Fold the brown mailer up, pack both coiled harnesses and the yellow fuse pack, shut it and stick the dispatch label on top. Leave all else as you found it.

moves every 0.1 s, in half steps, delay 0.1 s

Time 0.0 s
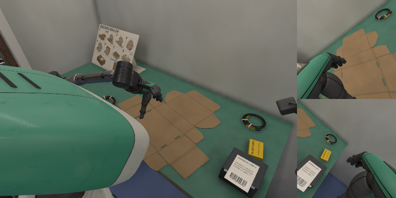C539 R582599312500600501560500580096t515488623i521606624m504606625r487607622l472604602e568602224 L493618379501600500439501421096t515512623i521394624m504394625r487393622l472396602e402598388

hold
Lm500502500
Li498500500m500519499r500511501l500502501
Li496500500m500544485r500542494l502524507
Li495500500m501555462r502564467l506554496
Lm502542456r503551448l507561468
Li498500500m502518469l504538454
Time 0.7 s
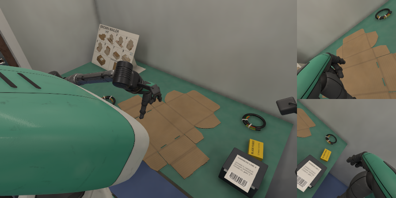C539 R582599312500600501560500580096t515488623i521606624m504606625r487607622l472604602e568602224 L493618379501600500439501420076t515512623i517395624m505447600r488450603l476437606e402598388

Lm501504487r501504479l502512463
Lm500501494l500500483
Lm500500495r500500495l501500494
Rm500498500
Ri498500500m500481499r500489501l500498501 Lr500500498
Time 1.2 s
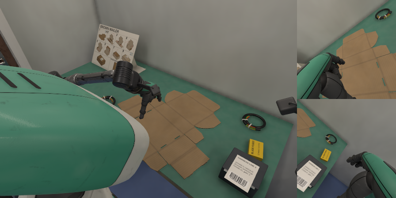C539 R582599312500600501560500580096t515488623i521606624m504606625r487607622l472604602e568602224 L493618379501600500439501421072t515512623i515394624m506456575r490461568l479461560e402598388

Ri496500500m500456485r500458494l502476507 Lr500499499
Ri495500500m502445462r502437467l506446496
Rm502458456r503449447l507439468
Ri498500500m502482469r502476456l505461455
Rr501496479l501489465
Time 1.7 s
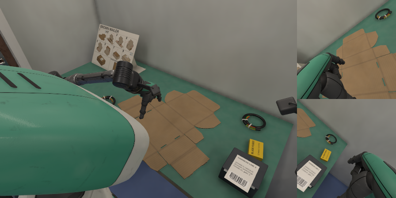C539 R582599312500600501560500580073t515488623i516605624m505548591r489543591l477550598e568602224 L493618379501600500439501421072t515512623i515394624m506456574r490460566l479461559e402598388

Rm500499494l500501483
Rm500500495r500500498
R498500500r500501496l501500497
R496500502502500502500
R489502505503502508500r500500498
